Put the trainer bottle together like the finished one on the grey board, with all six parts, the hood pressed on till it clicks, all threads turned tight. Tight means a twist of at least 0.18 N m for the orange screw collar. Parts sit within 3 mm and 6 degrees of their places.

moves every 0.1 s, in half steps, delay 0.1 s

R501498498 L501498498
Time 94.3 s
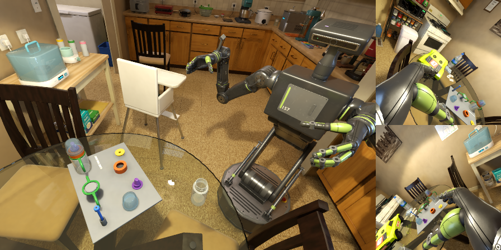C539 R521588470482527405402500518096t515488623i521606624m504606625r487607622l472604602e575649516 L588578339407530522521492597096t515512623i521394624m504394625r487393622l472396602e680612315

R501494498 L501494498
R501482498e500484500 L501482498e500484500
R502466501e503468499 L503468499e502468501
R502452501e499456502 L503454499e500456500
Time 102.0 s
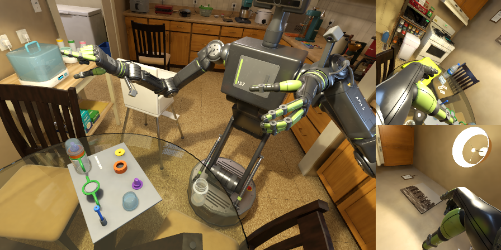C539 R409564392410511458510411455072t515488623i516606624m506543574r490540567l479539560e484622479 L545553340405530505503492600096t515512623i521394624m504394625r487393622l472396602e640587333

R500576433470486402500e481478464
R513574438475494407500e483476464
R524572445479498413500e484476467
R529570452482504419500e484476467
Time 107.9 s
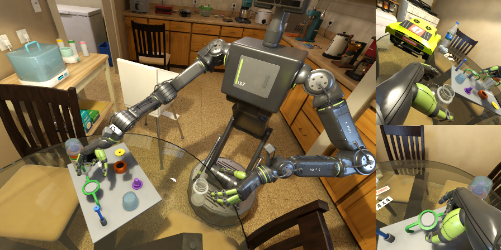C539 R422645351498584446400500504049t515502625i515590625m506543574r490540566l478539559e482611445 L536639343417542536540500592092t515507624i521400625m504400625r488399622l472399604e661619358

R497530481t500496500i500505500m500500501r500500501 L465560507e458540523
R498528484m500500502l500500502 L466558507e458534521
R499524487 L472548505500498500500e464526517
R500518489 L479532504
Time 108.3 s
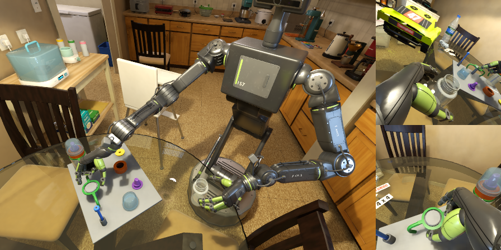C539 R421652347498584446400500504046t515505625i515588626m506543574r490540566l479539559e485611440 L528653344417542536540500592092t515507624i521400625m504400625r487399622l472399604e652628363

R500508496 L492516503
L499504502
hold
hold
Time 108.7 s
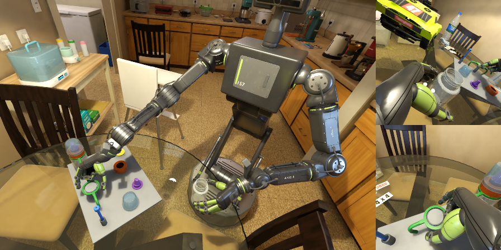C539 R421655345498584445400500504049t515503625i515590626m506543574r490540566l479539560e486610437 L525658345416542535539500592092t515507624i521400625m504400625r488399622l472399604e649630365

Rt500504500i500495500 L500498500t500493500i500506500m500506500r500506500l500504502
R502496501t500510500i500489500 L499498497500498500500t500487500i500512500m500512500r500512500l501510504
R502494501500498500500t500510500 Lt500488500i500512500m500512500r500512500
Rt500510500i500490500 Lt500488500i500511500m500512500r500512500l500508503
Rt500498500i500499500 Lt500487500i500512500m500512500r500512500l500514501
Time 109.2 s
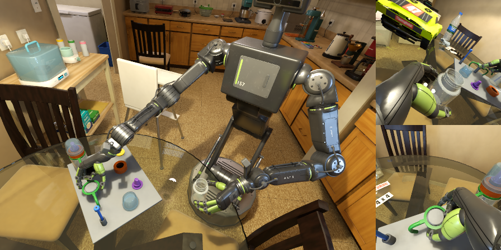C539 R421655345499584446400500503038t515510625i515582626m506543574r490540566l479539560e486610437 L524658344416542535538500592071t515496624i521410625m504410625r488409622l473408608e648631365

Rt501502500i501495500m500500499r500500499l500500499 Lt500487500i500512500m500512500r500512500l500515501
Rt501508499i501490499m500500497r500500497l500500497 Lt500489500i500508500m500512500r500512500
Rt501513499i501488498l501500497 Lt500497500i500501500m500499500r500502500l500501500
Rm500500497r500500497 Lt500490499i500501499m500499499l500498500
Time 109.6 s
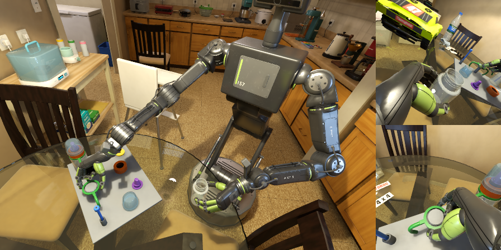C539 R421655345499584446400500503037t515510625i515580626m506544573r490540565l478539559e486610437 L524658344416542534538500593055t515490625i521420626m504420626r488423622l473423609e648631365

Rt501515498i501487498m500500497r500500497l501501498 Lt500484498i500503499r500497500
R504494502m500500497l501500498 Lt500486498i500505499m500502499r500501500
R504476502t500514499m500500497r500500497l500500498 Lt500487498i500509499m500506499l500501500
R507454505m500500497r500500497l500500498 Lm500507499
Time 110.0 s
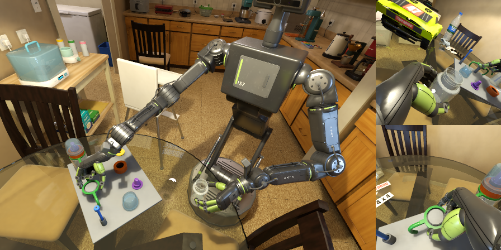C539 R421654345499584446400500503036t515511624i515579625m506544569r490540562l479540556e486610437 L524658344416542534538500593054t516487624i521417625m504417625r487421622l472421609e648631365

R531438509500494500500 L499502502
R558438516501488498500m500500497r500501497l500501498e483514545 L499504502i499508500l500501500
R578444520501484498500 L501504503
R589450521502480496500t501514499m500500497l500501498
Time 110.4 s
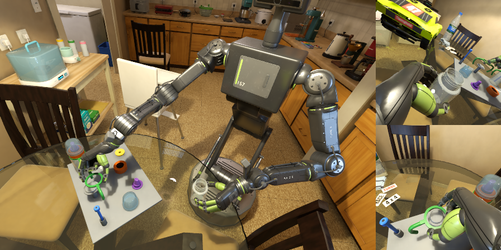C539 R427643347501584446400500499036t515511624i515579625m506544566r490540559l479540553e483611444 L524658344416542535538500592054t516488624i521419625m504419625r487422622l472422609e648631365

R594454520502478496500
R592458519502480496500m500501498r499501499l500501499
R594460518502480496500
R598462516502478496500e497504518 Lt499486499m500504500r500502499
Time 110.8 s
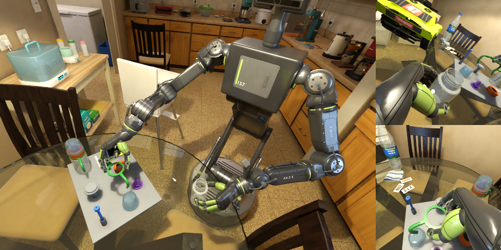C539 R447633351510584447401502485036t515511624i515579625m506544563r490541557l478541552e482615453 L524658344416542534538500592054t516488624i521419625m504419625r487422622l472423609e648631365

R599466512502478496500r500502499e498502510
R601470508502480496500e504504502
R602476506502480494500
R602480504502478494500
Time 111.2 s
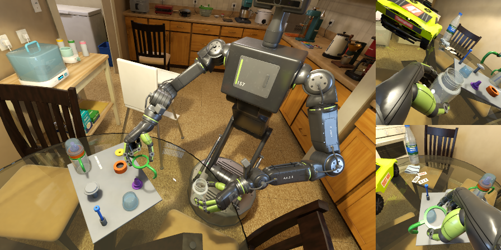C539 R469625353519584450405504470036t515511624i515579625m506545563r490543556l478542551e482616455 L524658344416542534538500592054t516488624i521419625m504419625r487422621l472423609e648631365

R604482501502478496500
R605482499502480496500
R603488492502480496500
R600494484500480496500e521506466
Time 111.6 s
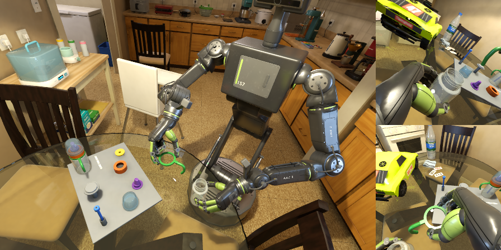C539 R492621354529584455411507456036t515511624i515579625m506545563r490543556l478542551e485618451 L524658344416542534538500592054t516488624i521419625m504419625r487422621l472423609e648631365

R597502476500480496500
R590512473501482498500
R572530474501486498500
R549546482501490498500 Lt498486498
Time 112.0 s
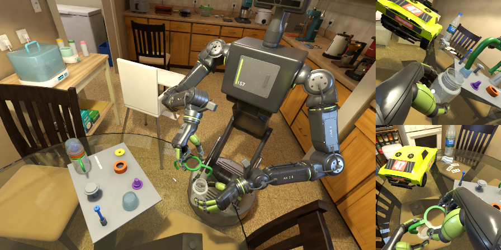C539 R513622349537584460418509443036t515511624i515579625m506545563r490543556l478542551e491620443 L524658344416542534538500592054t516488624i521419625m504419625r487422621l472423609e648631365

R525552491499494497500
R510550498
R501546503
R499538502e502510516
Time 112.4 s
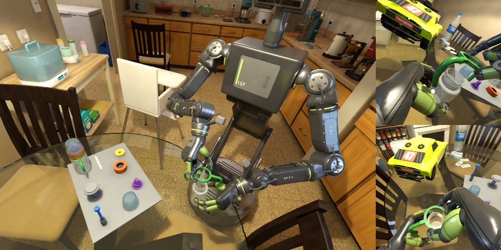C539 R520634346540583462421511439036t515511624i515579625m506545563r490543556l478542551e496625444 L524658344416542534538500592054t516488624i521419625m504419625r487422621l472423609e648631365

R501522503
hold
hold
hold
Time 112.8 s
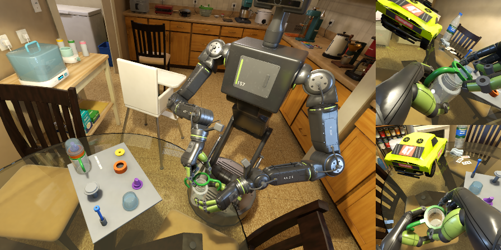C539 R520639346540583462421510439036t515511624i515579625m506545563r490543556l478542551e496627447 L524658344416542534538500592054t516488624i521419625m504419626r487422621l472423609e648631365

R499500497507498505500
R499500493513498510500
R500500489519498512500 L502504501
R500500489520496515500t502514499
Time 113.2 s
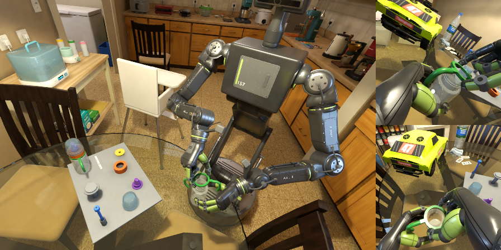C539 R520640345538586466421510439036t515511624i515579625m506545563r490543556l478542551e496625443 L524658344416542534538500593054t516488624i521419625m504419626r487422621l472423609e648631365

R499498491518496514500
R500500496513498510500
R501498498507500505500
hold
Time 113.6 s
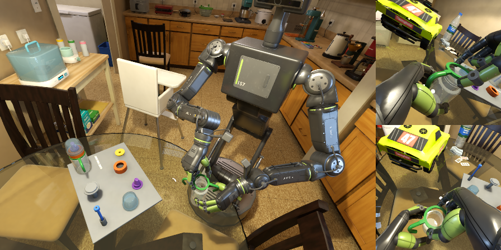C539 R520640344530593479422511439036t516511624i515579625m506545563r490543556l478542551e497621436 L524658344416542535538500592054t516488624i521419625m504419626r487422621l472423609e648631365

hold
R499498502
hold
hold
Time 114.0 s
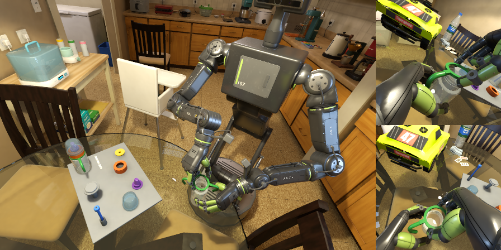C539 R520640343529594480421511439036t516511624i515579625m506545563r490543556l478542551e498620435 L524658344416542535538500592054t516488624i521419625m504419626r487422621l472423609e648631365

R499500502
Lt497486499m500505499r501501500
hold
R499498502
hold
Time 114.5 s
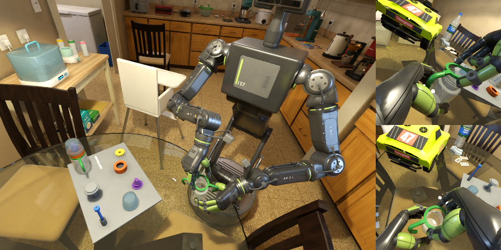C539 R519641343529593480421511439036t516511624i515579625m506545563r490543556l478542551e498620435 L524658344416542535538500592054t515488624i521419625m504419625r488422621l472423609e648631365

hold
R499498502496502498500
R498498504492504494500
R498500506486506492500
R497502507483508488500
R497502507483508488500
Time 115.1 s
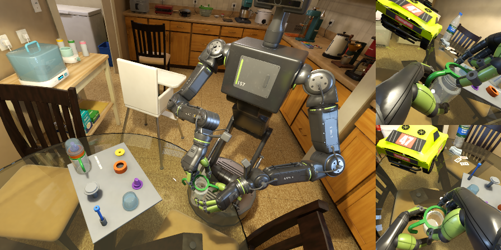C539 R519641343532591474420510441036t516511624i515579625m506545563r490543556l478542551e498622438 L524658344416542535538500592054t515488624i521419625m504419625r488422621l472423609e648631365

R498502506486506492500
R498502504490504493500
R501506503t500514499
R502506501
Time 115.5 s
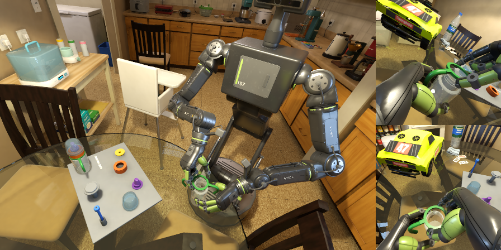C539 R519641344536585463418510443036t516511624i515579625m506545563r490543556l478542551e498626444 L524658344416542535538500592054t515488624i521419625m504419625r488422621l472423609e648631365

R502504501
R503502503499500502500
R504502506
R504502506498500504500
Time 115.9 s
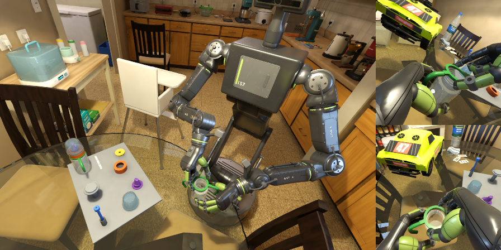C539 R519643344536585462418510443036t515511624i515579625m506545563r490543556l478542551e499627444 L524658344416542535538500592054t515488624i521419625m504419625r488422621l472423609e648631365

R503502503495498507500
R501502503492498508500e494500508
R501504503494500508500
R499506502495500507500
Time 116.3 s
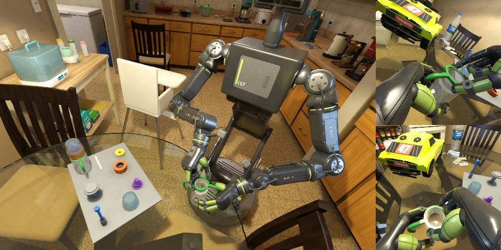C539 R520644344533585460418504442036t515511624i515579625m506545563r490543556l478542551e498628446 L524658344416542535538500592054t515488624i521419625m504419625r488422621l472423609e648631365

R500508500496498505500
R499510502
R499510502
R499508502
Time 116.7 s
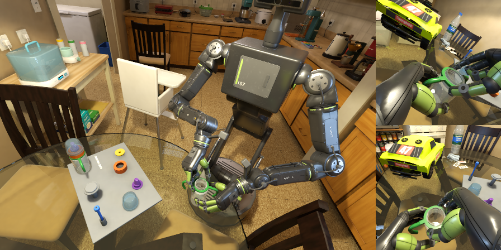C539 R520646344530586458419500442036t515511624i515579625m506545563r490543556l478542551e498628447 L524658344416542535538500592054t515488624i521419625m504419625r488422621l472423609e648631365

R499506502
R499504502
hold
hold
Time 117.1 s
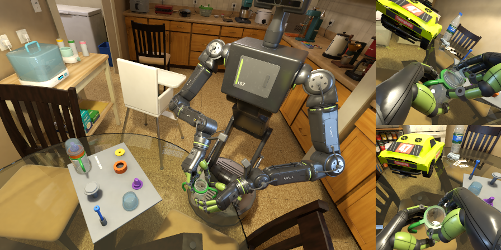C539 R520648344530586458419500442036t515511624i515579625m506545563r490543556l478542551e499629448 L524658344416542535538500592054t515488624i521419625m504419625r488422621l472423609e648631365

Rt500511499i500490499 Lt498483498i500509499m501505499r500501500
R499496502t500504500i500497500 Lt499475495i500513498m501507498r500502500
Rt500499500i500501500 Lt499474495i499514498m500508498
R498494504t500497500i501503500 Lt499473495l500501500
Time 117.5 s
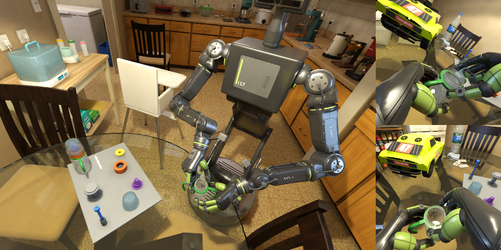C539 R520648344530586458419500442037t515510624i515579625m506545563r490543556l478542551e499629448 L524658344416542535538500592054t515488624i522419625m505419625r488422621l472423609e648631365

R493478512t500495500i500505500 Li499514498
R481460524500502500500t500489500i500513500m500499505r500498503l501498502
R458464543498506499500t500493500i500510500m500498507l500499503
R436480558496510498500m500499509r500498507l501498506e463492562
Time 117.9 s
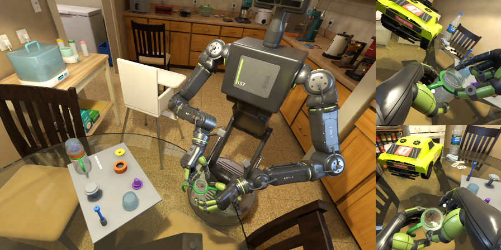C539 R518643347529586458418500442046t515504625i515586625m506544563r490543556l478541552e497628449 L524658344416542535538500592053t515487624i521419625m504419625r488422621l472424609e648631365

R422498565494514498500t500501500i500501500m500500506r500500504e462492579
R415510566494516498500m500501504r500500503l500500503e469494587
R415516566494516498500m500501502r500500502l500500502e475492589
R414516563493516497500m500500502r500500502l500500502e477486590
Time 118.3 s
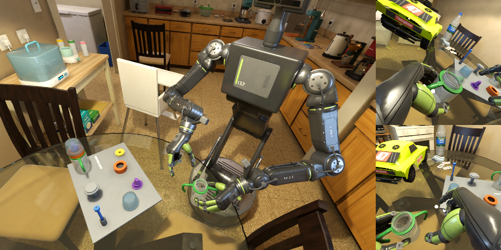C539 R501642360526584452413499451052t515501625i515592625m506543572r490541562l479539557e489627465 L524658344416542535538500592053t515487624i521419625m504419625r488422621l472424609e648631365

R414518563493516497500r500500502e482482588
R416518564494518498500r500500502e486478583
R416516564494518498500
R416516564494516498500r500499501
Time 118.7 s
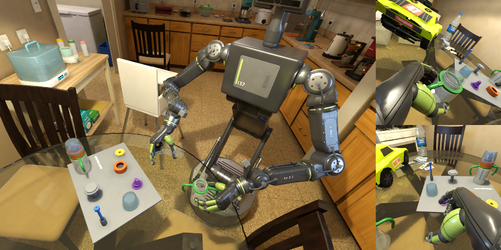C539 R482646374521581445407498462052t515501625i515592625m506543574r490541565l478539559e485623485 L524658344416542535538500592053t515487624i521419625m504419625r488422621l472424609e648631365

R415518566494516498500
R416516564494518499500e492464564
R414516563494518499500
R414516563494516498500
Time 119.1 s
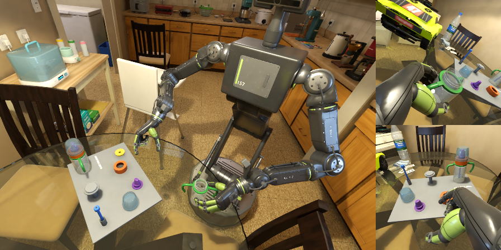C539 R462649388515577438403498475052t515501625i515592625m506543574r490540566l478539559e483615500 L524658344416542534538500592053t515487624i521419625m504419625r488422621l472424609e648631365

R416518564494516498500
R416518564494518498500
R420516561494518498500
R424514557494516498500e498476521
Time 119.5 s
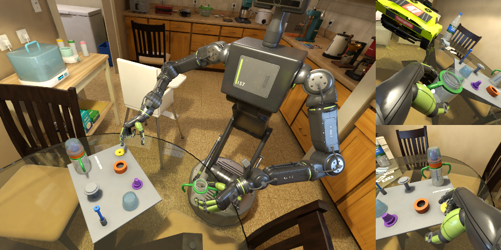C539 R443653402508574433401499487052t515501625i515592625m506543574r490540566l478539559e483608510 L524658344416542534538500592053t515487624i521419625m504419625r488422621l472424609e648631365

R440512544496512498500
R459508530498508499500
R480504517
R495498507499502502500
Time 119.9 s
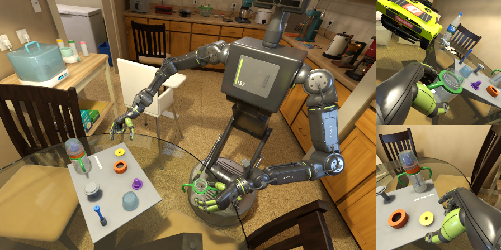C539 R429656412503572430400500496052t515501625i515592625m506543574r490540566l478539559e483604514 L524658344416542534538500592053t515487624i521419625m504419625r488422621l472424609e648631365

hold
hold
hold
hold
R503498497
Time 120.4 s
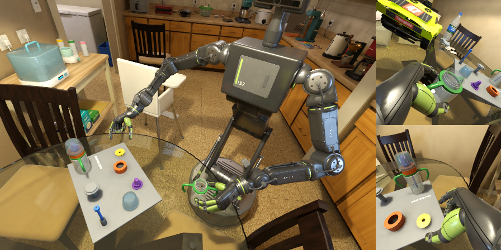C539 R428656413502572430400500497052t515501625i515592625m506543574r490540566l478539559e483605514 L524658344416542534538500592053t515487624i521419625m504419625r488422621l472424609e648631365

R504498495
hold
R503496499
hold
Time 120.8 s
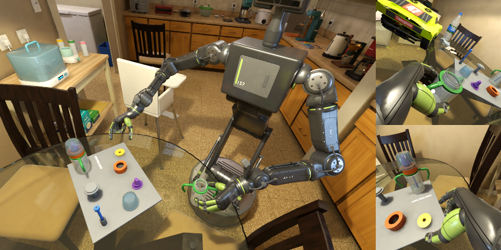C539 R428656412502572430400500497052t515501625i515592625m506543574r490540566l478539559e483605514 L524658344416542534538500592053t515487624i521419625m504419625r488422621l472424609e648631365

hold
R502512486t500504500i500495500
R502528470
R502536460i500495500
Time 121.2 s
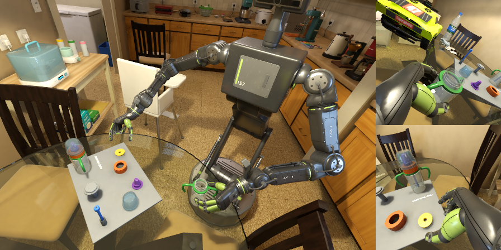C539 R428658410502572430400500497049t515503625i515590625m506543574r490540566l478539559e483606513 L524658344416542534538500593053t515487624i521419625m504419625r488422621l472424609e648631365

R501536457t500504500i500496500
R501530461
R501522468t500504500 Lt500474495
R501514483t500502500i500497500
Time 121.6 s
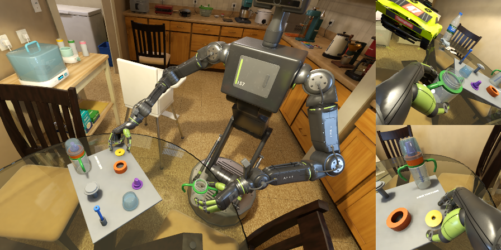C539 R428666401502572430400500497042t515507625i515585625m506543574r490540566l478539559e485616504 L524658344416542534538500592053t515487624i521419625m504419625r488422621l472424609e648631365

R502508496t501510500i501489500m500500498r500500498l501500499
Rt500503500i500496500m500500499r500501500l501500500
R502500501t500499500i500503500m500500501r500500501
Ri499507500m500500501l500500501
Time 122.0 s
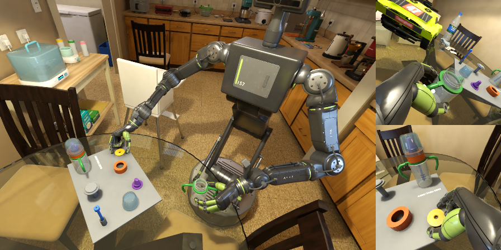C539 R428668400502572430400500497033t516513625i516579626m506543573r490540565l479539559e486618501 L524658344416542534538500592053t516487624i521419625m504419625r488422621l472424609e648631365

Rt499495500i499507500
Rt499504500i499495500
R502502501t499511500i499489500
hold
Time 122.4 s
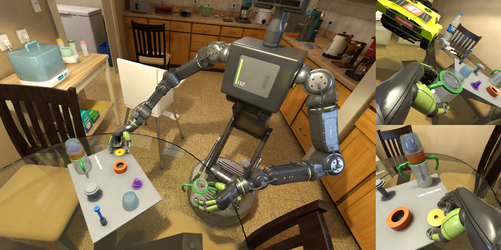C539 R428668400502572430400500497037t515511625i515582626m506543574r490540566l479539560e486618501 L524658344416542534538500592053t516487624i521419625m504419625r488422621l472424609e648631365

R504504502t500511500i500489500
R504504502503498499500t500503499i500495499r500500499
Rt500507498i501490498m500500498r500500498l500500498
R504504500501500498500t500510498i501485497m500500497r500500497
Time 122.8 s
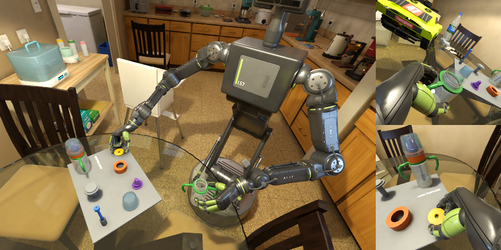C539 R428668400502572431400499496025t516520625i515576626m506543574r490540566l479539560e486618501 L524658344416542534538500592053t516487624i521419625m504419625r488422621l472424609e648631365

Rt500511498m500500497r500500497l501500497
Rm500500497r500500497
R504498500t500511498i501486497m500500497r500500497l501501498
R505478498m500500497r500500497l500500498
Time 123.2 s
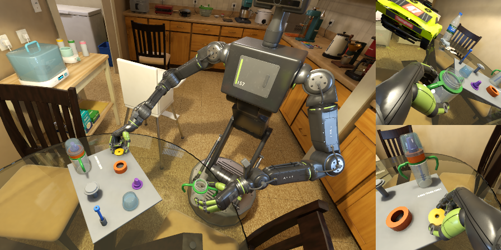C539 R428668400502572430400500497023t516521624i516574626m506543570r490540562l479539556e486618501 L524658344416542534538500592053t516487624i521419625m504419625r488422621l472424609e648631365

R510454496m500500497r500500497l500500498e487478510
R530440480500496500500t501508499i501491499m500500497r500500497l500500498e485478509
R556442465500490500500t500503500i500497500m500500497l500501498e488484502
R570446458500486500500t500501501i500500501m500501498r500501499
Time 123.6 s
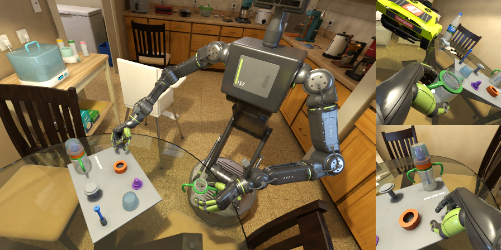C539 R433659397504572431400500494010t516529623i517563624m506543566r490540559l479540554e484615503 L524658344416542534538500592053t516487624i521419625m504419625r488422621l472424609e648631365

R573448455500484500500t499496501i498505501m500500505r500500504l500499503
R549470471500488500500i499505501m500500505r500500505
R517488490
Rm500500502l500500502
